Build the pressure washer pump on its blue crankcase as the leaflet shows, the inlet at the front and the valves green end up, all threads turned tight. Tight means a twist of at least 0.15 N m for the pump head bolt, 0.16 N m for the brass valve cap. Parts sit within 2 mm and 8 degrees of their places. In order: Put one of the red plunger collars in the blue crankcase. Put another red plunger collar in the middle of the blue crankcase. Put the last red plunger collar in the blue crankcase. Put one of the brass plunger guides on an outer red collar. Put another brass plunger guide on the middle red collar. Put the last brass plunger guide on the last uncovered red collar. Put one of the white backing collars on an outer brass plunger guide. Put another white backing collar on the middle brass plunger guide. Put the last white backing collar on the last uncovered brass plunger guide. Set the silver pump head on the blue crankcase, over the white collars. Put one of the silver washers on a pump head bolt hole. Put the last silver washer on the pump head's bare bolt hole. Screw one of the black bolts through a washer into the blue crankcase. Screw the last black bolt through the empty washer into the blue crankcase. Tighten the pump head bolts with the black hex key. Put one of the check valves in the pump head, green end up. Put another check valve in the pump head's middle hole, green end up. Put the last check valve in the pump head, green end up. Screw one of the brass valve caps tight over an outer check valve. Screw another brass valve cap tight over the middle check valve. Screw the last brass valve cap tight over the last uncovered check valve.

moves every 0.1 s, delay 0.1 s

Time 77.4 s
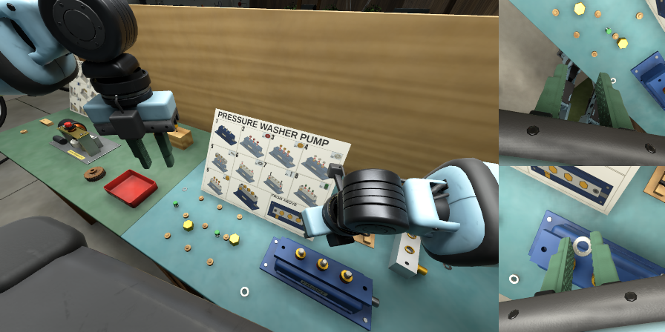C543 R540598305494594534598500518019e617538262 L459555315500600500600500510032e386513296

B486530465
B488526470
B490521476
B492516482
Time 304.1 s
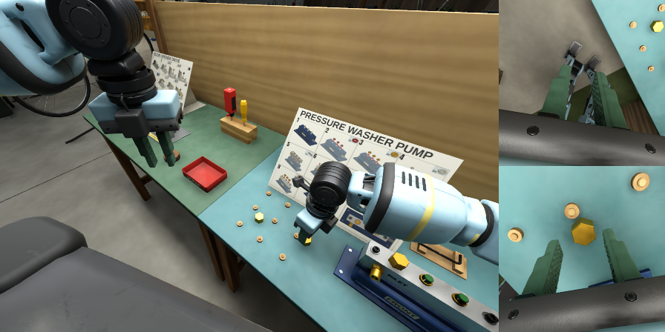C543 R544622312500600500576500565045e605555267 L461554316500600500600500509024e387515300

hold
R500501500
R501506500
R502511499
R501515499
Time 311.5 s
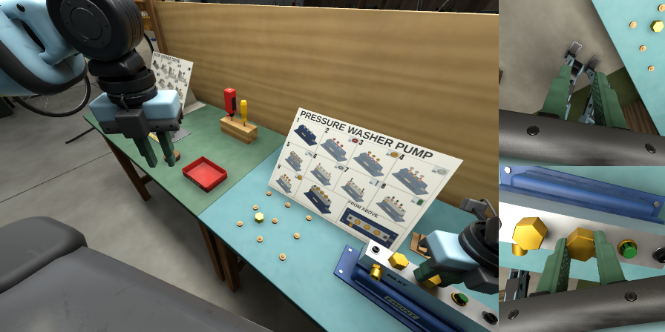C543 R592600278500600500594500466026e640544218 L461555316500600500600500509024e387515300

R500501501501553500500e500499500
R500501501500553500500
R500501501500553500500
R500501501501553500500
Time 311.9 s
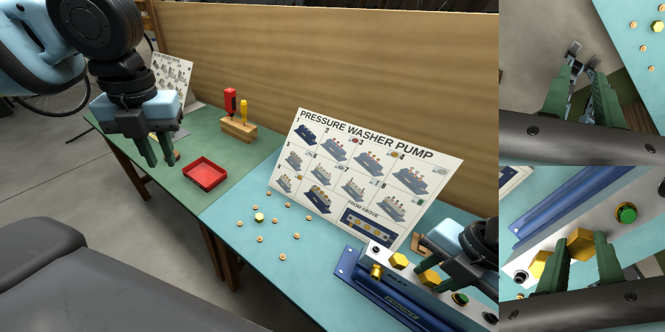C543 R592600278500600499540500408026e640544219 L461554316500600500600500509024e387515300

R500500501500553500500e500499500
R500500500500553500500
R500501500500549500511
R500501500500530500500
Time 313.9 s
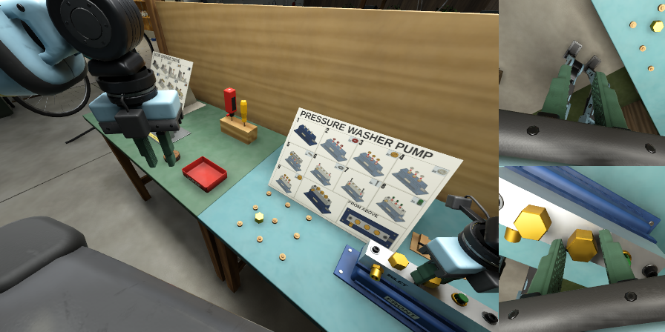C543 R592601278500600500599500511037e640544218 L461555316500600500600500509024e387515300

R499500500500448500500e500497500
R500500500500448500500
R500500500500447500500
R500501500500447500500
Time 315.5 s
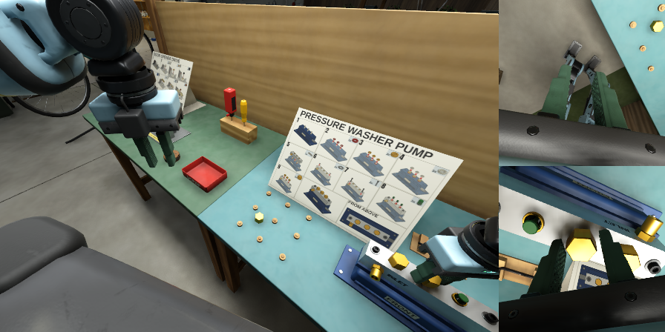C543 R592601278500600500400500505037e640543219 L461554316500600500600500509024e387515300

R500500500500500500477
hold
hold
hold
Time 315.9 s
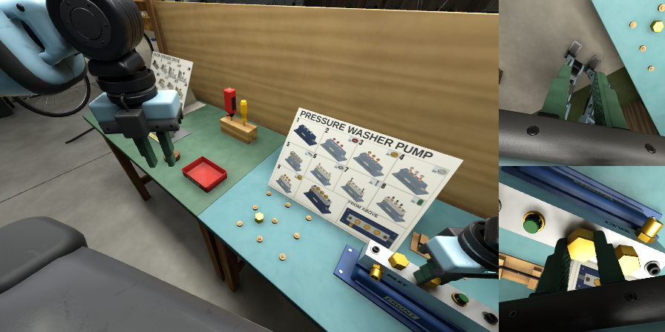C543 R592601278500600500400500504026e640543218 L461554316500600500600500509024e387515300

hold
hold
R500500500500523500500e500497500
R500500500500545500500
R500500500500552500500
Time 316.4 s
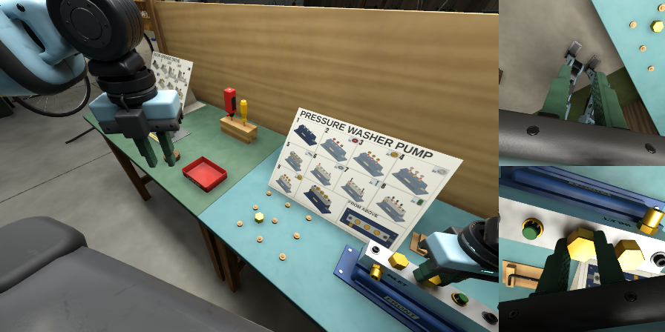C543 R592601278500600500402500518026e640543219 L461555316500600500600500509024e387515300

R500500500500552500500
R500500500500552500500e500499500
R500500500500553500500
R500500501501553500500
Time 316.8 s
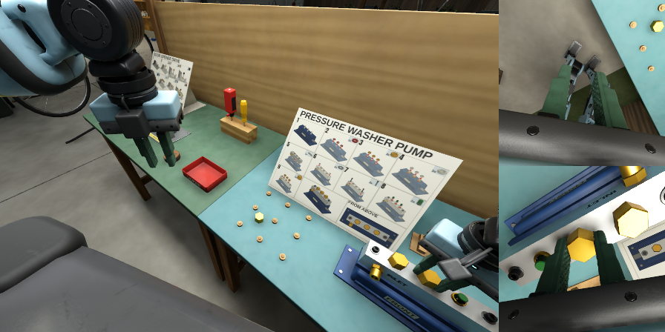C543 R592601278500600500453500588026e640543219 L461555316500600500600500509024e387515300

R500500501501553500500
R500500501500553500500e500499501
R499500501500552500500
R500500501501553500500
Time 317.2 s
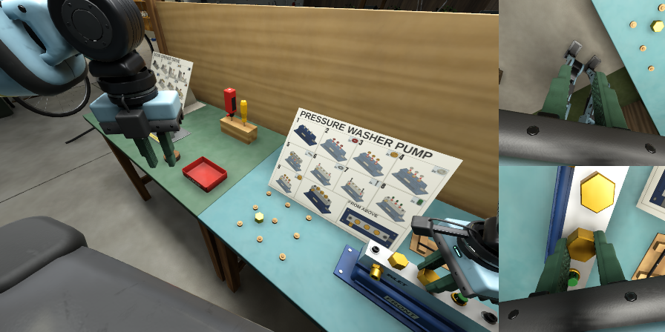C543 R592601279500600500522500598026e640544219 L461555316500600500600500509024e387515300

R500500501501553500500
R500500501501552500500e500498500
R500500501501552500500
R500500501501553500500
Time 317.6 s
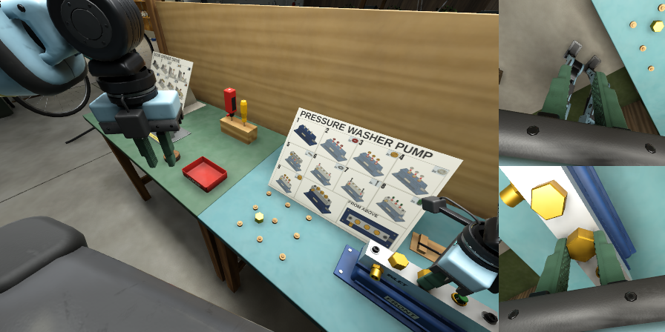C543 R592601278500600500590500544026e640544219 L461555316500600500600500509024e387515300

R500500501501553500500
R500500501501553500500e500499500
R500500501501552500500
R500500501501553500500
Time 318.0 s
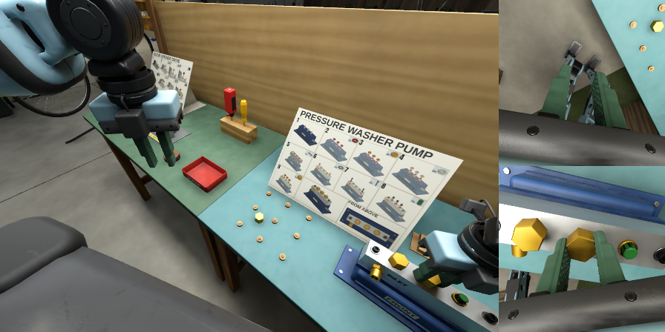C543 R592601278500600499594500465026e640544219 L461554316500600500600500509024e387515300

R500500501501553500500
R500500501501552500500e500499499
R500500501501552500500
R500500501500553500500
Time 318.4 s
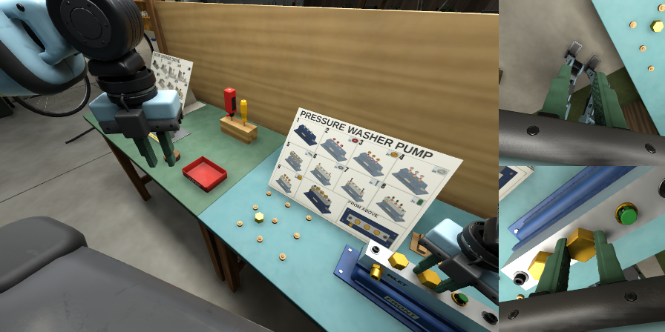C543 R592601278500600500549500413026e640545219 L461554316500600500600500509024e387515300

R500500501500553500500
R500500501501553500500e500499500
R500500501500549500511
R500500501500530500500
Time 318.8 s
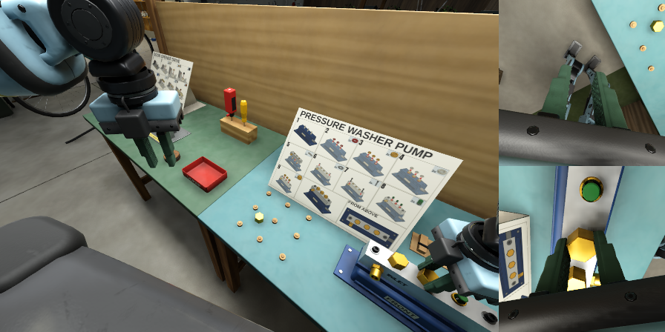C543 R592601279500600500471500404026e640545219 L461555316500600500600500509024e387515300

R500500500501510500500
hold
R500500499500496500500
R500500500500477500500
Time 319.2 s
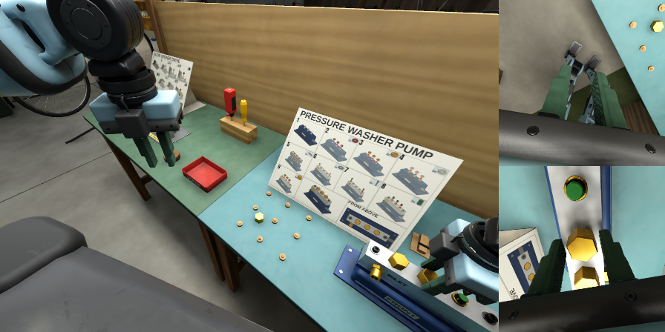C543 R592601279500600500446500416037e640545218 L461555316500600500600500509024e387515300

R500500500500458500500
R500500500500449500500e500497500
R500500500500447499500
R500500500500448499500
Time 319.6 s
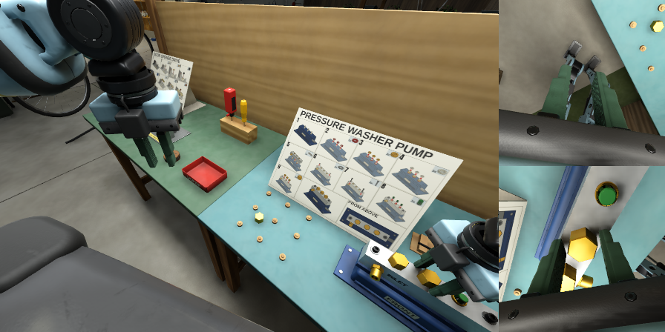C543 R592601279500600500507500400037e640545218 L461555316500600500600500509024e387515300

R500500500499448500500
R500500500500447500500e500497500
R500500500500447500500
R500500500500448500500
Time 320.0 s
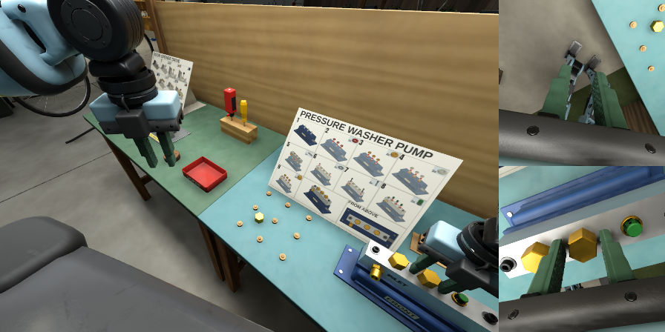C543 R592601279500600500577500436037e640544218 L461555316500600500600500509024e387515300

R500500500500448500500
R500500500500447499500e500498501
R500500500500447499500
R500500500500447500500
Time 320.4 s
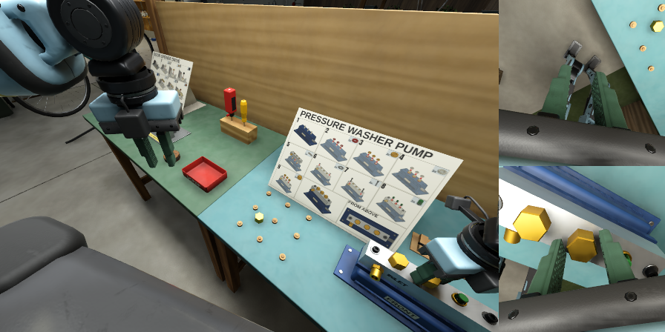C543 R592601279500600500599500511037e640544218 L461555316500600500600500509024e387515300

R500500500500447500500
R500500500500448500500e500497500
R500500500500448500500
R500500500500447499500
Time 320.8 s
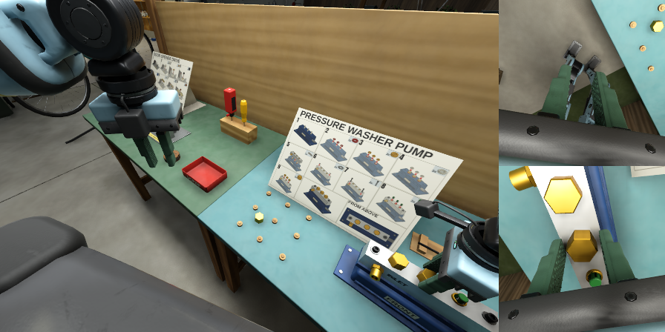C543 R592601279500600500569500572037e640544218 L461554316500600500600500509024e387515300

R500500500500447499500
R500500500500448500500e500497500
R500500500500448500500
R501500500500447500500
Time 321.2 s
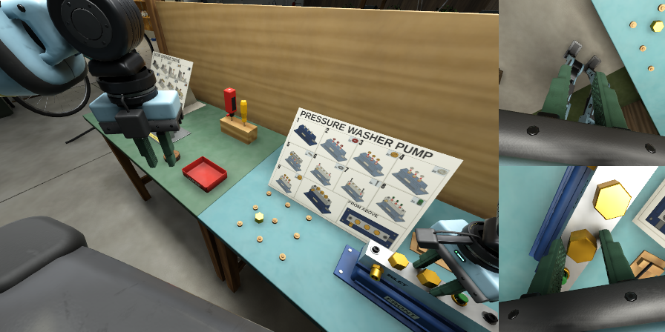C543 R592601279500600500486500599037e640543219 L461555316500600500600500509024e387515300

R500501500500447500500
R500500500500448500500e500498500
R500499500500447500500
R500499500501448500500
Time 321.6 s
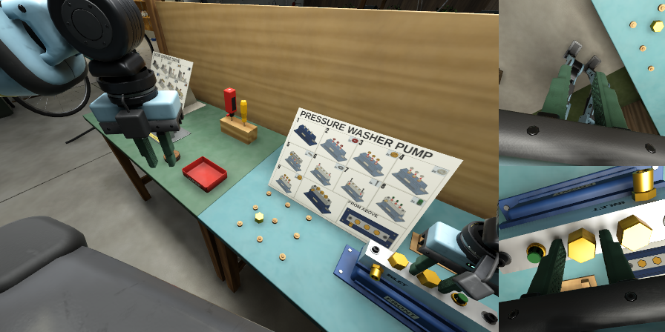C543 R592601278500600500425500566037e640543219 L461555316500600500600500509024e387515300

R500501500500452500500
R500500500500469500500
hold
R500500500
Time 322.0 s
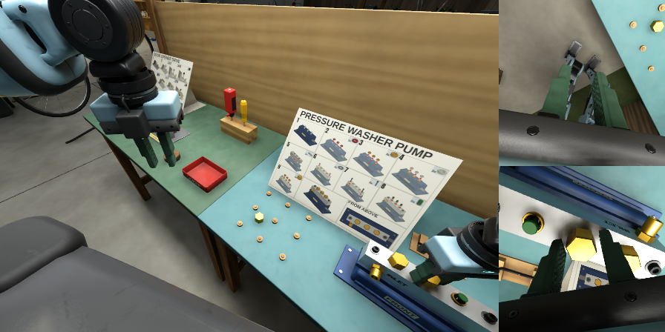C543 R592601279500600500400500504037e640544219 L461555316500600500600500509024e387515300

R500500500500500500477
hold
hold
hold
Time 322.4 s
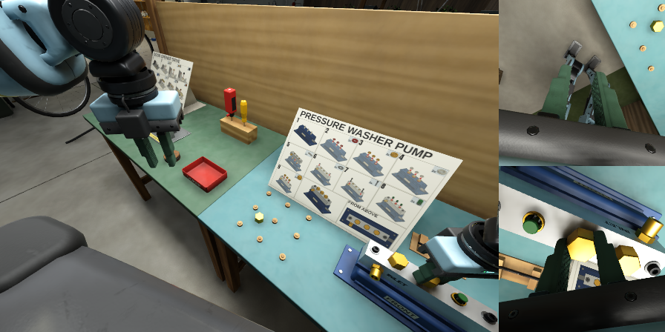C543 R592601279500600500400500504026e640544218 L461555316500600500600500509024e387515300

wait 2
R500500500500523500500e500497500
R500500500500545500500
R500500500500552500500
R500500500500552500500
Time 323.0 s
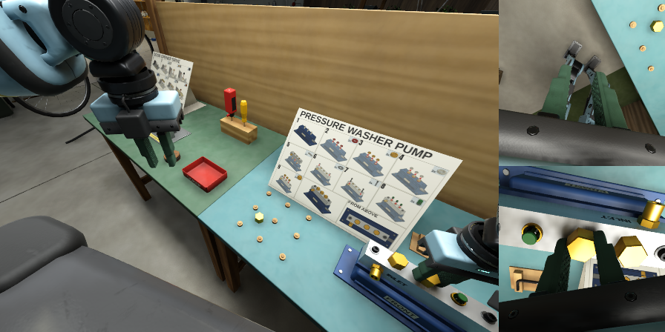C543 R592601279500600500404500528026e640543218 L461555316500600500600500509024e387515300

R500500500500553500500e500499501
R500500500500553500500
R500500501500553500500
R500500501500553500500
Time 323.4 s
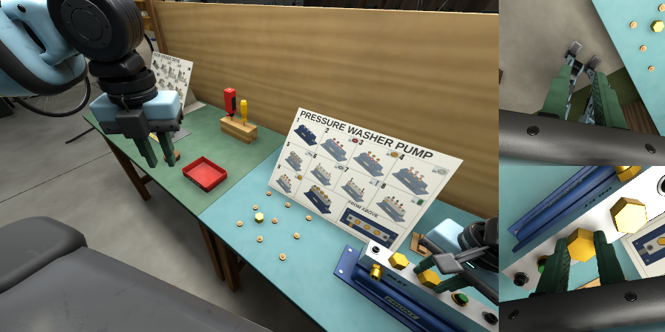C543 R592601278500600500462500593026e640543218 L461555316500600500600500509024e387515300

R500500501500552500500e500499500
R500500501500552500500
R500500501500553500500
R500500501500553500500
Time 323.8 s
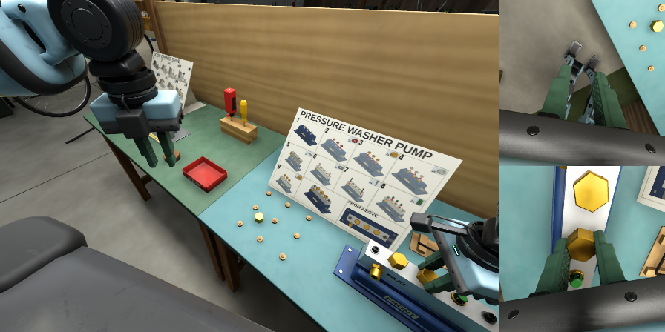C543 R592601279500600500540500591026e640544219 L461555316500600500600500509024e387515300

R500500501501552500500e500499500
R500500501501552500500
R500500501500553500500
R500500501501553500500
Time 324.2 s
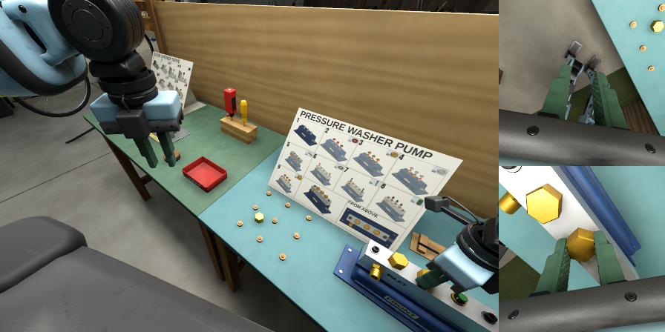C543 R592601278500600500590500544026e640544219 L461555316500600500600500509024e387515300

R500500501501553500500e500499500
R500500501500553500500
R500500501501553500500
R500500501501552500500
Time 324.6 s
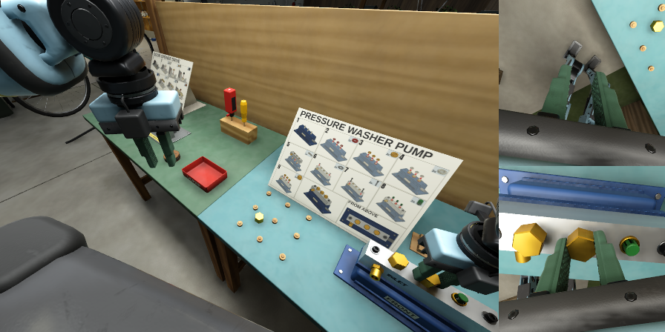C543 R592601278500600499590499456026e640544219 L461555316500600500600500509024e387515300

R500500501501552500500e500499500
R500500501501553500500
R500500501501553500500
R500500501501553500500
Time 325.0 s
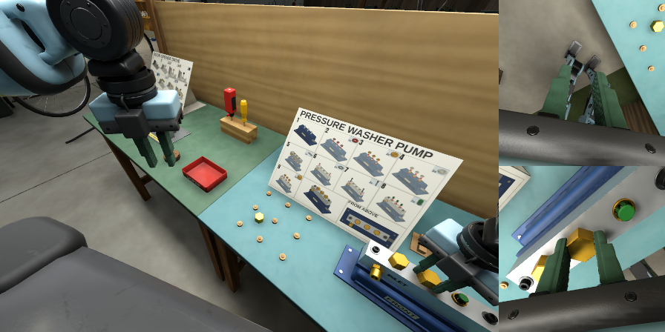C543 R592601278500600499540499408026e640545219 L461554316500600500600500509024e387515300

R500500501501553500500e500498499
R500500501501548500511
R500500501501530500500
R500501499500511500500
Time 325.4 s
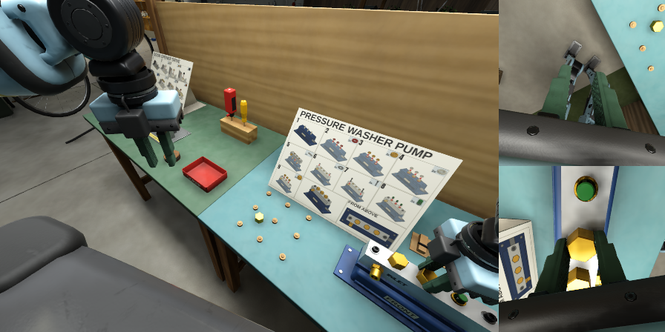C543 R592601279500600500454500411035e640545219 L461555316500600500600500509024e387515300

R500500499
R500500500500496500500
R500500500500478500500
R500500500500460500500
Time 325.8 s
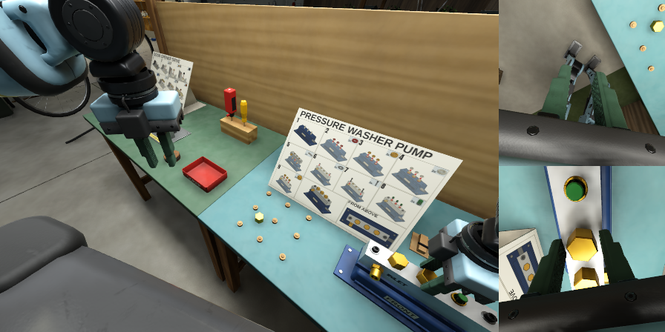C543 R592601279500600500446500416037e640545219 L461555316500600500600500509024e387515300

R500500500500452500500e500498500
R500500500500450500500
R500500500500450500500
R500500500500451499500
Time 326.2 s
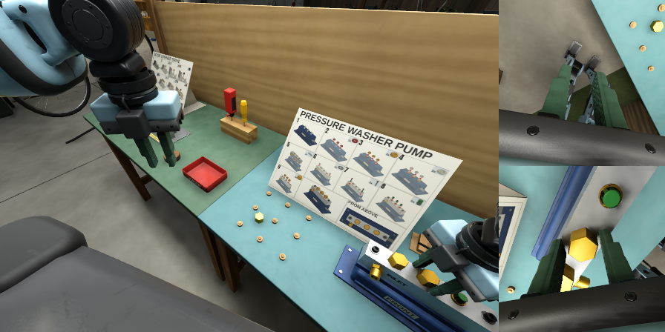C543 R592602279500600500513500401037e640545219 L461555316500600500600500509024e387515300

R500500500500451499500e501497500
R500500500500450500500
R500500500500450500500
R500500500500450500500
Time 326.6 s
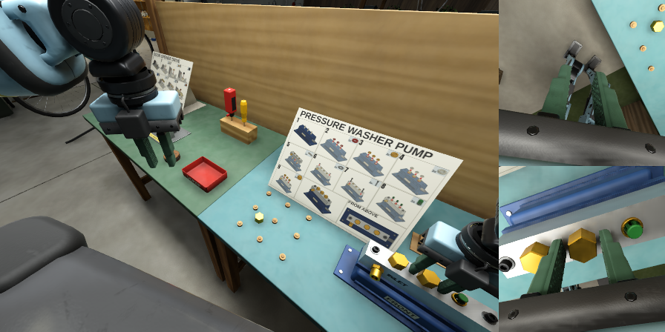C543 R592601279500600500578500437037e640545218 L461555316500600500600500509024e387515300

R500500500500450500500e500497500
R500500500500451500500
R500500500500451499500
R500500500500450499500
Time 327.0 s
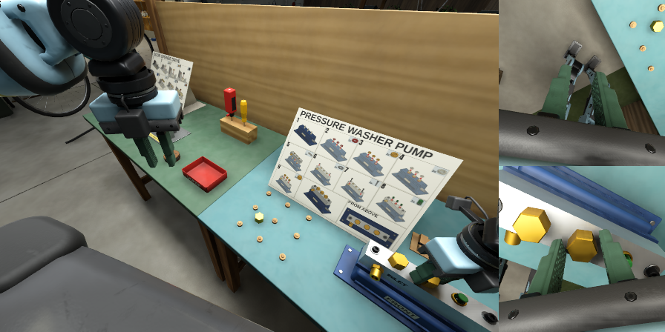C543 R592601279500600500600500499037e640544218 L461555316500600500600500509024e387515300

R500500500500451500500
R500500500500451500500e500497500
R500500500500450500500
R500500500500450499500
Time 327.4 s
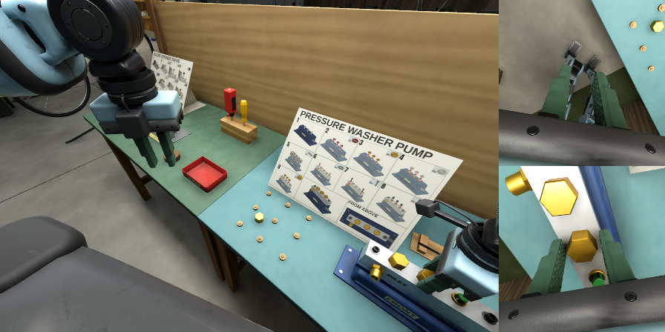C543 R592601279500600500567500574037e640544218 L461555316500600500600500509024e387515300

R500500500500450499500
R500500500500451500500e500497500
R500500500500450500500
R500499500500454500500
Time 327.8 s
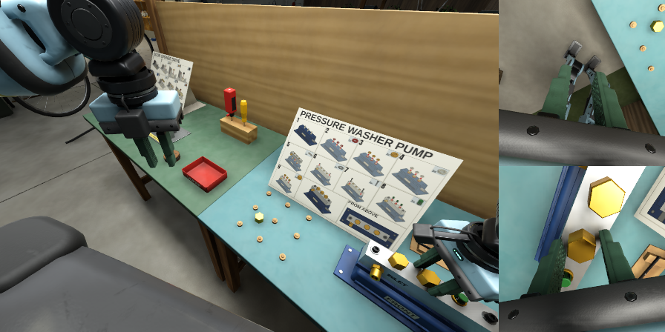C543 R592601279500600500497500600037e640544218 L461555316500600500600500509024e387515300

R500500500500472500500
R500500500500490500500
hold
R500500500500500500477
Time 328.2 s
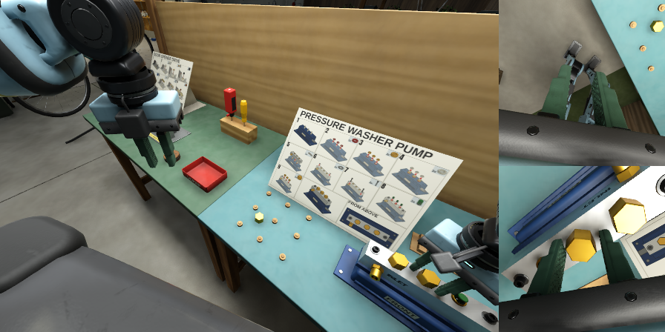C543 R592601279500600500454500589037e640544218 L461555316500600500600500509024e387515300

hold
hold
hold
R500500501500504500500
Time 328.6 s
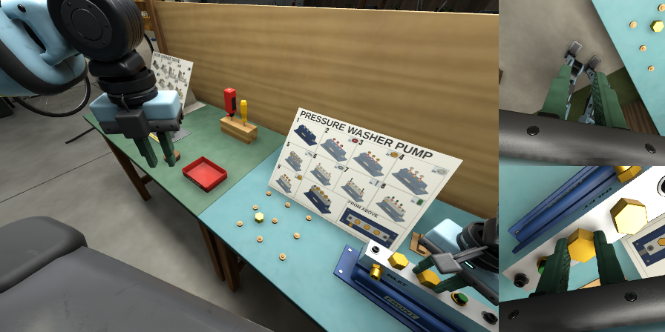C543 R592601278500600500454500589026e640544219 L461555316500600500600500509024e387515300

R500500501500522500500
R500500501501541500500e500499500
R500500501500550500500
R500500501500551500500
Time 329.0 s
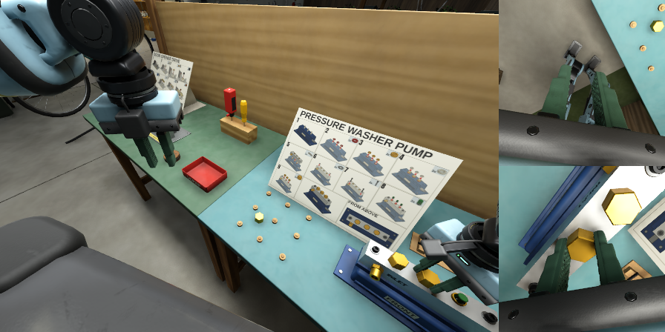C543 R592601278500600500484500599026e640543218 L461555316500600500600500509024e387515300

R500500501501551500500
R500500501500551500500e500499500
R500500501500551500500
R500500501501551500500
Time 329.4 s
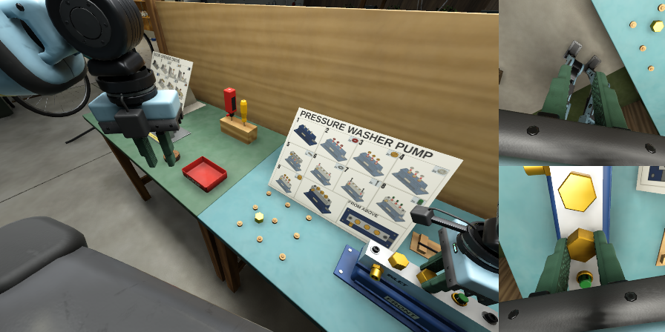C543 R592601278500600500550500586026e640544219 L461554316500600500600500509024e387515300

R500500501500551500500
R500500500500551500500e500499500
R500500501501551500500
R500500501500551500500
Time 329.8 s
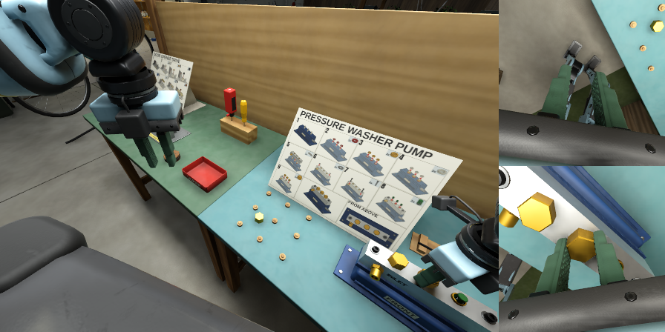C543 R592602279500600500599500517026e640544219 L461555316500600500600500509024e387515300

R500500501501551500500
R500500501501548500500e500499500
R500500500500535500500
R500500500500521500500
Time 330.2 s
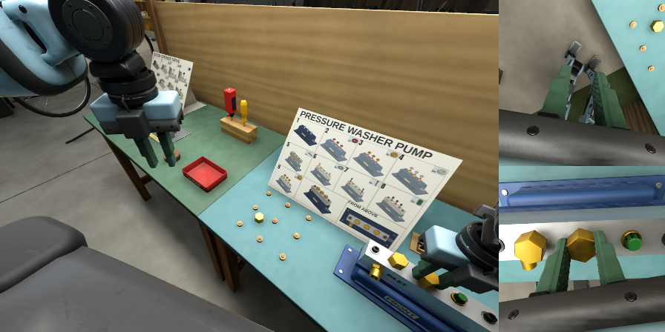C543 R592602279500600500583500444026e640545219 L461555316500600500600500509024e387515300

R500500501500515500500
R500500500500514500500
R499500500500510500500
hold
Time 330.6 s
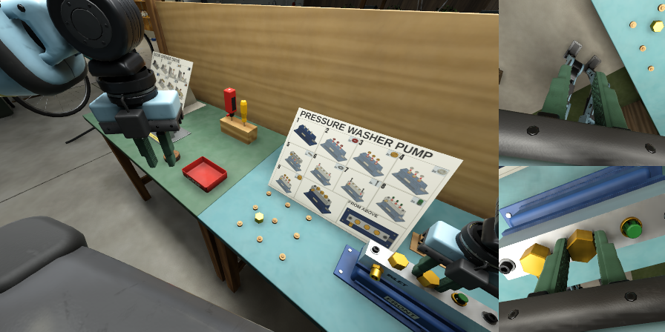C543 R592601279500600500568499427028e640545219 L461555316500600500600500509024e387515300

hold
R500500500500502500512
hold
hold
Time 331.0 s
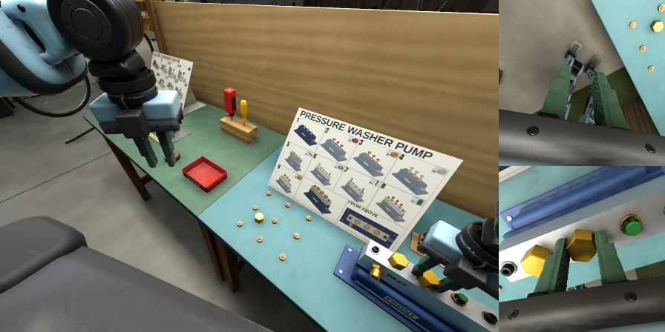C543 R592601278500600500566499425028e640545219 L461555316500600500600500509024e387515300

hold
hold
hold
R499493500
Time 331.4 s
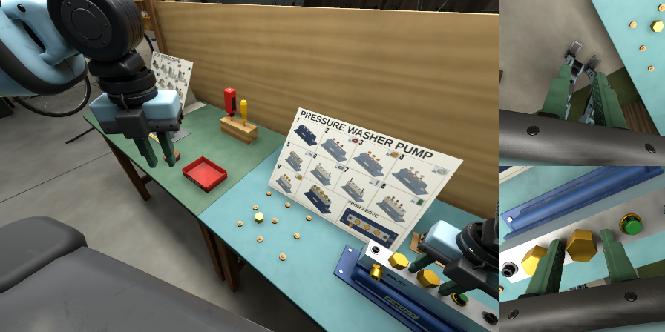C543 R592601278500600500565499424040e640545219 L461555316500600500600500509024e387515300

R498485501
R493478505501498500500
R484475510500494500505
R471479519500486500500e488489536
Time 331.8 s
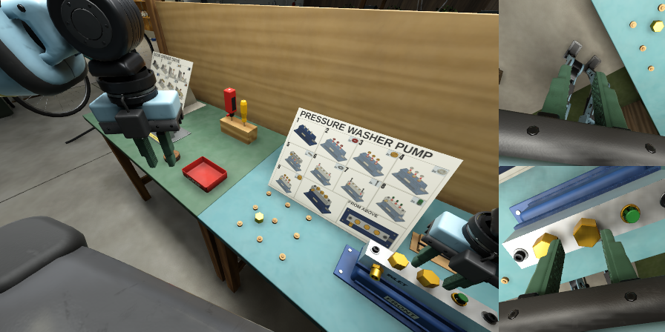C543 R590594280500600500567500426041e640543220 L461555316500600500600500509024e387515300

R459487527500479500500e481491548
R452495531500475500500e474496554
R450500532501473499500
R450506532501471500500
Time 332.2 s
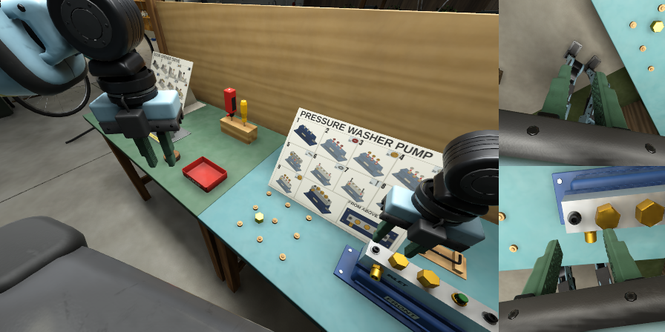C543 R574589290500600500585500447045e632539239 L461555316500600500600500509024e387515300

R450510531501471500500
R452514531501471500500
R452517531501471500500e459506537
R452519531500471500500e457506533
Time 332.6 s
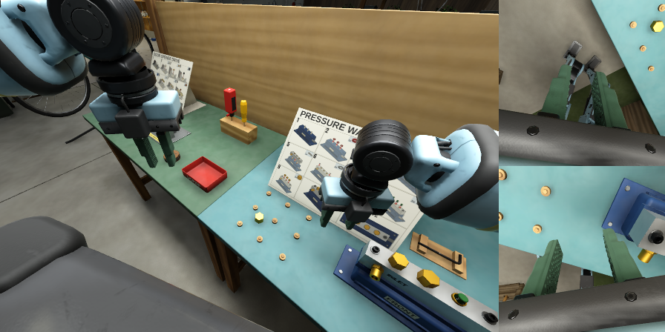C543 R550594306501600501600500494045e615542260 L461555316500600500600500509024e387515300

R452519531500470501500e454508530
R453520531500470501500
R454521530501471500500
R454524529501471500500
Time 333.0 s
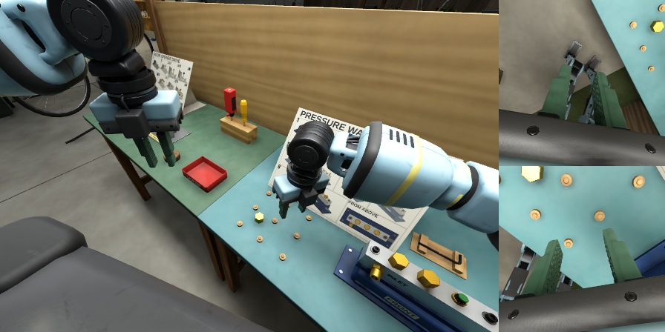C543 R528603319500600500592500539045e595545274 L461555316500600500600500509024e387515300

R458528527500471500500
R469532521500474500500
R480533514501479500500
R491527508501486500500e483510501
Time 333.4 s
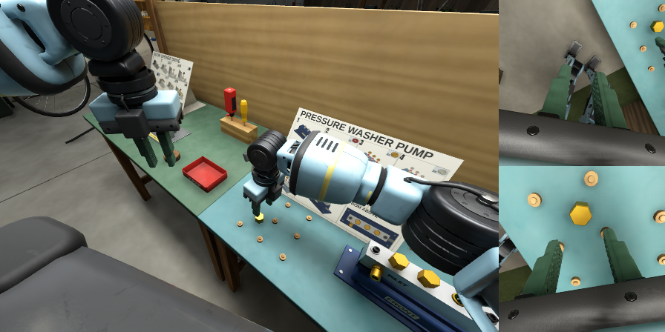C543 R512615329500600500569500573045e572552280 L461555316500600500600500509024e387515300

R498518503500491500500
R501508501
hold
hold
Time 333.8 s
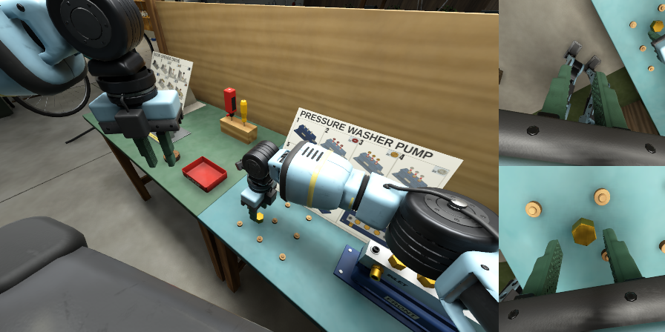C543 R510622331500600500560500580045e567555280 L461554316500600500600500509024e387515300

R502506501
R503513501
R503516500
R501515500
